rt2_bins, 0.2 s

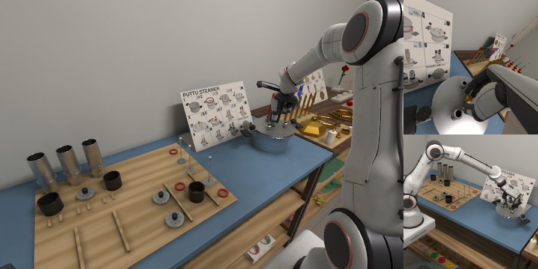R 585 -473 141, 4 0 -100, 50 -87 2, 26, tips 21 42 176, 34 90 178, 8 90 178, -14 57 85, -31 57 77. Base. Camera 79 341 571, 70 -51 -50, -58 -82 2

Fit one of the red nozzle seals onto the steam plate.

0 128 128 132 128 128 128 205 128 128 128 128 128 128 128 128 128 128 127 128 127 129 127 128 128 128
